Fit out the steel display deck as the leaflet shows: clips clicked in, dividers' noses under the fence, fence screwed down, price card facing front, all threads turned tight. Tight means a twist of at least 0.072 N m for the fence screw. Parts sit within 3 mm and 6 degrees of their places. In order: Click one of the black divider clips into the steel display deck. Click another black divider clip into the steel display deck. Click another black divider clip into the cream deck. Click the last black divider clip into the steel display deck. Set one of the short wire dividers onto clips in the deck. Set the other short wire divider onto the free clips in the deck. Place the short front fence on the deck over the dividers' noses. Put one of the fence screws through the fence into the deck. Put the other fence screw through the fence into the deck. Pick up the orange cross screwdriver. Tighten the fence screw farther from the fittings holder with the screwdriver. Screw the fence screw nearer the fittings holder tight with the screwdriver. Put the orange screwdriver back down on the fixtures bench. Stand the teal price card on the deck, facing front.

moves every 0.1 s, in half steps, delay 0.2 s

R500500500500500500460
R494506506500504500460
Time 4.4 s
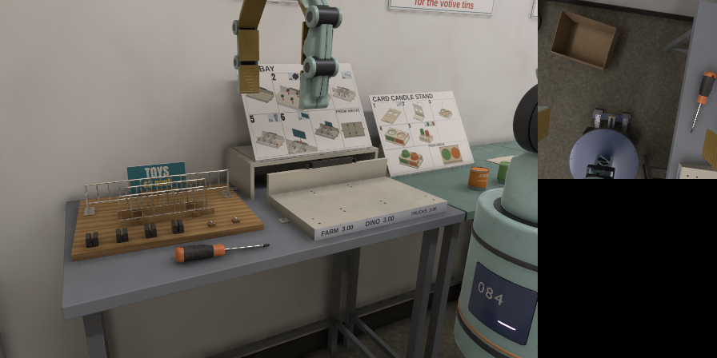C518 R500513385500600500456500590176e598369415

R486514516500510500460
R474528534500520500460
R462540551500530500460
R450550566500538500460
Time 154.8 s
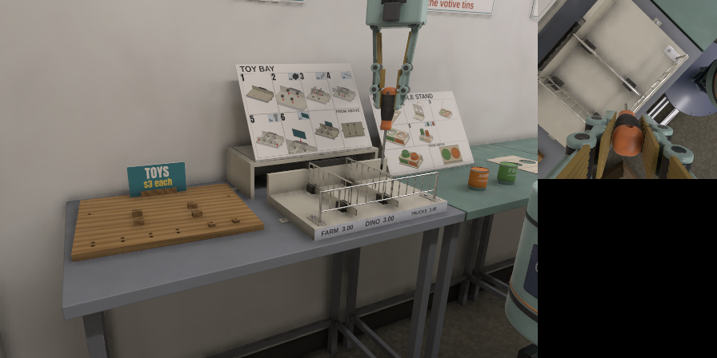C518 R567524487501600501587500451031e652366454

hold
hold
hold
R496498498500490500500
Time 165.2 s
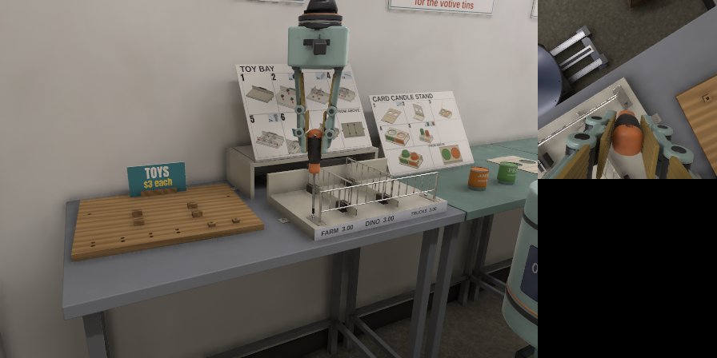C518 R523546467500600500400500509031e607379455

hold
R500498500500498500500
hold
hold
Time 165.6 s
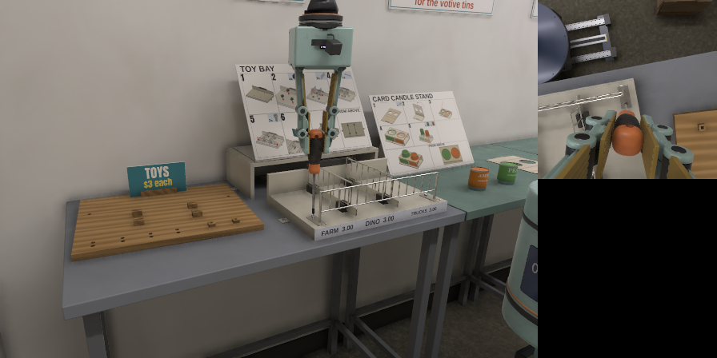C518 R524546466500600500401500487031e607379455

R498502501
R499504503
R499508503
R500512500500506500500
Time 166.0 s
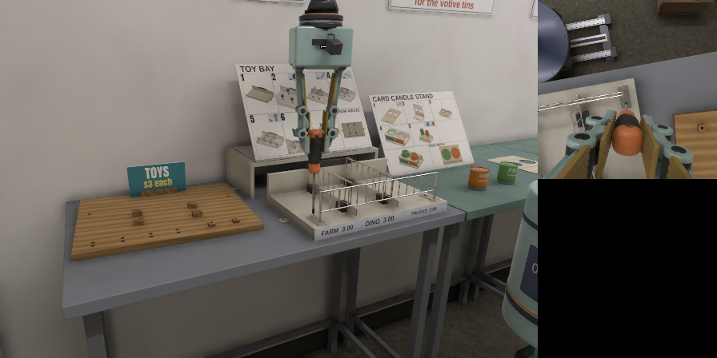C518 R524546467500600500401500487031e607379455

R498508501500534500500
R499504503500564500500
R501504504500580500500
R498504501502584499500
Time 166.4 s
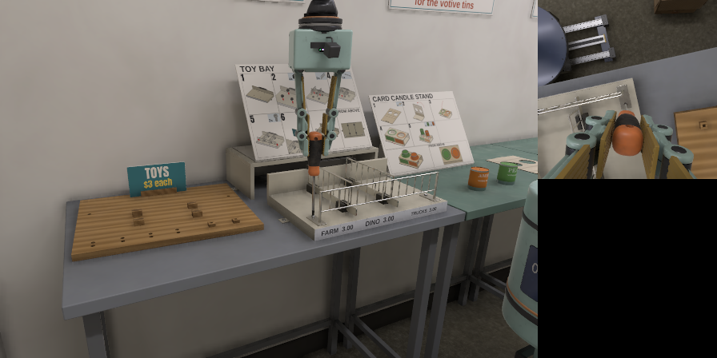C518 R523547467500600500400500502031e606379456

R499504503502586499500
R499504503502584499500
R501504504500584500500
R502504503500584500500
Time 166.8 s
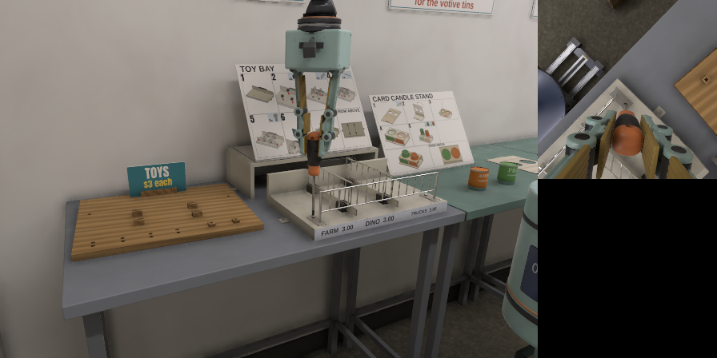C518 R523547467500600500419500559031e606380456

R501504502502584499500
R504504499503584501500
R504504502500586500500
R504504502500586500500
